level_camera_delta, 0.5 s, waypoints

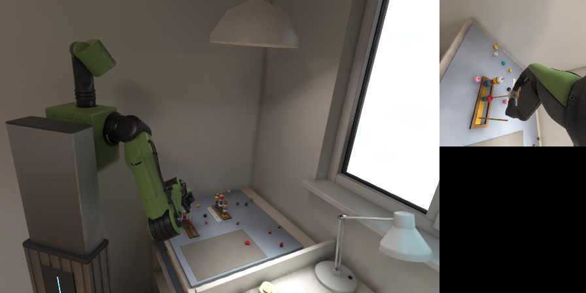R -98 735 1121, 42 91 3, -5 -1 100, 9, tips 17 29 107, 18 62 108, 7 44 68, -10 41 60. Base. Camera 1624, 2 33 94, 100 -7 0

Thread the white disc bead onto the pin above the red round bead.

R500508499500499500497t500502499i501497498m500500500r500500500
